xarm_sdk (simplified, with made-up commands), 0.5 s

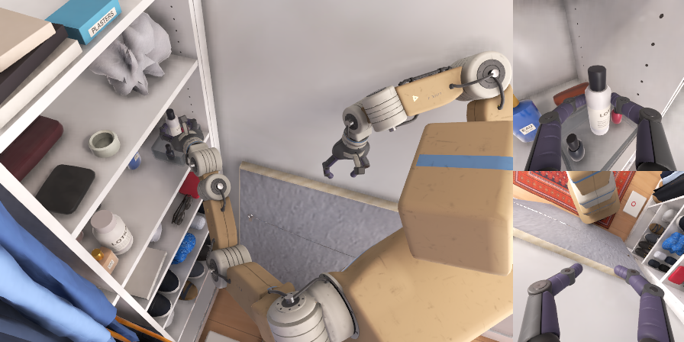R 337 -60 1248, 2 -3 -100, 39 92 -2, 48, tips 0 -32 146, 0 32 146. L 710 308 1270, 96 11 -25, 11 -99 0, 30, tips 0 23 146, 0 -23 146. Camera -61 409 2033, 53 -26 -81, -44 -90 0
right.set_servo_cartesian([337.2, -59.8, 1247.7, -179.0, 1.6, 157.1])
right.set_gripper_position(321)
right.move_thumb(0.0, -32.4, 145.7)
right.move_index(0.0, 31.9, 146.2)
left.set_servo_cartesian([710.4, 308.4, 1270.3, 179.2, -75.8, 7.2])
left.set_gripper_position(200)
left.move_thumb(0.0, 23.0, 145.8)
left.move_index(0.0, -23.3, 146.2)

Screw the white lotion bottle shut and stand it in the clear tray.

right.set_servo_cartesian([337.2, -59.7, 1247.9, -179.0, 1.6, 157.1])
right.set_gripper_position(324)
right.move_thumb(0.0, -32.5, 145.7)
right.move_index(0.0, 32.5, 146.1)
left.set_servo_cartesian([710.3, 307.9, 1244.2, 178.1, -75.2, 8.2])
left.set_gripper_position(101)
left.move_thumb(0.0, 5.5, 139.1)
left.move_index(0.0, 3.1, 135.4)
